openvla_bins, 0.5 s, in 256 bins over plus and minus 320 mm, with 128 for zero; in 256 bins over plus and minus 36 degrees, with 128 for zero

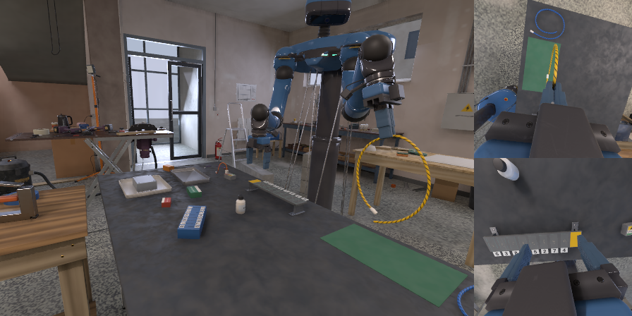R 91 25 1060, -3 97 22, -64 -19 75, 94. L 385 -62 610, 10 99 -7, -84 4 -54, 5. Base. Camera 411, 3 -97 -22

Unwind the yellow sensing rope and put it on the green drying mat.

128 128 128 128 128 128 255 128 128 128 128 128 128 0 128 128 128
